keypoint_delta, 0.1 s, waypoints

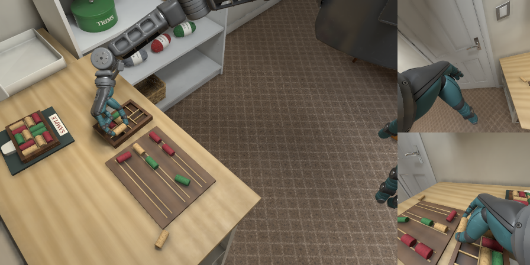R -272 747 550, 49 77 -41, -62 -3 -78, 27, tips 15 17 124, 15 74 125, 7 45 63, -11 43 55. L 275 363 201, -12 99 1, 35 3 94, 96, tips 15 12 123, 21 -106 124, 4 -106 125, -13 -107 122. Base. Camera 817, 0 82 58, 100 1 0

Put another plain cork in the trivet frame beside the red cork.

R474511519483502482499503509t500510498i501490498m500500500r500500500 L500500500 B500500500
